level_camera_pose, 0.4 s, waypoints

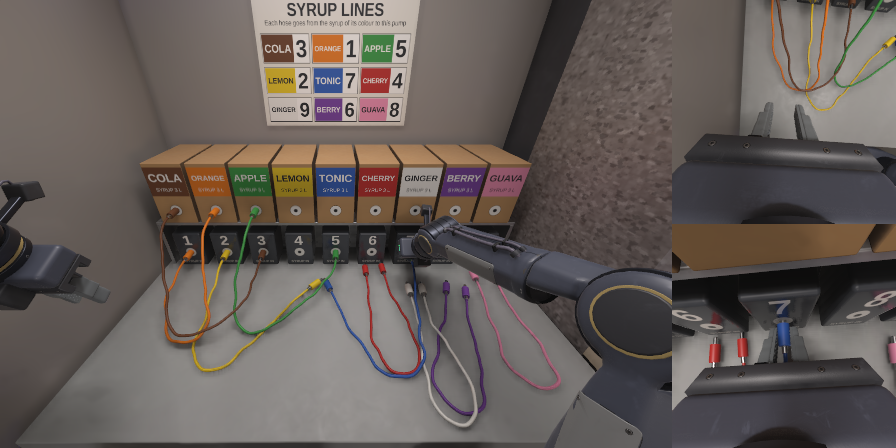R 215 458 584, 0 75 67, 100 -1 0, 16. L -386 297 281, 0 90 43, 100 0 0, 30. Base. Head 0 31. Camera 515, 0 52 86, 100 0 0
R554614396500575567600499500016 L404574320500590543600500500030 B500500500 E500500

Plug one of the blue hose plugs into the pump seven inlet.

R554614399500575567600500500000 E500501
